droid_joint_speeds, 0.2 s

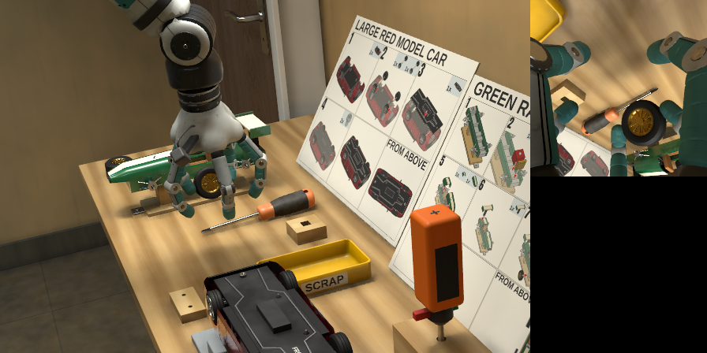R joints 11 16 125 12 38 -110, 489 -52 118, 7 12 -99, 0 99 12, 90, tips 0 -53 146, 50 -16 146, 31 43 146, -31 43 147, -50 -16 147. Torso joints 679. Base. Camera 218 -1226 628, 26 89 -38, 94 -32 -11

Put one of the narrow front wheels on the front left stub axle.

[-0.18, -0.02, 0.51, 1.24, -0.36, -1.01, 0.45, 0.000, 0.000, 0.000, 0.000, 0.000, 0.000, 0.000, 0.000, 0.000, 0.000, 0.000, 0.000, 0.000, 0.000, 0.000, 0.000, 0.000, 0.000, 0.00]
